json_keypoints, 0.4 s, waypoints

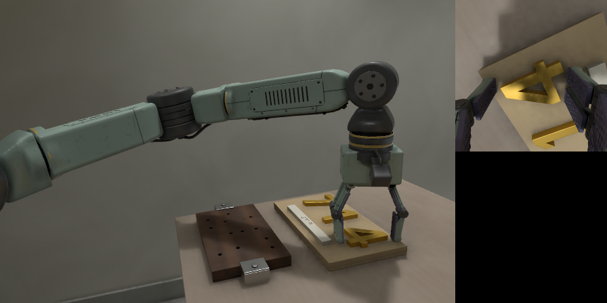R 815 -107 32, 0 0 -100, -84 54 0, 78. Camera 452 -486 320, 30 92 -26, 94 -33 -8
{"arm": {"points": [815.1, -107.3, 152.3, 856.2, -133.7, 32.2, 773.3, -81.1, 32.4]}}

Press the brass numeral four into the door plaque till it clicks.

{"arm": {"points": [815.0, -107.2, 152.7, 839.3, -123.0, 32.7, 790.3, -91.8, 32.8]}}
